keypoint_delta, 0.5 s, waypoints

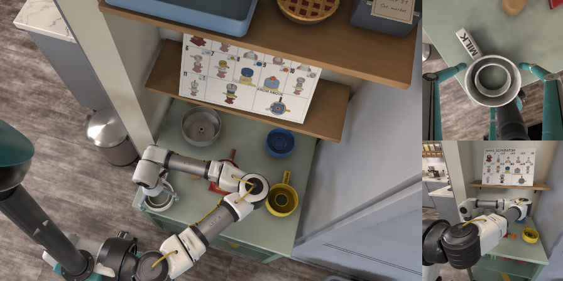R -219 1441 343, 0 100 0, 28 0 -96, 141, tips 0 -76 200, 67 39 200, -66 39 200. Base. Camera 1474, 0 93 38, 100 0 0

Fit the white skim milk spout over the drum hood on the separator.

R500501500504500488496500512t500507500i494497500m506496500 B500500500
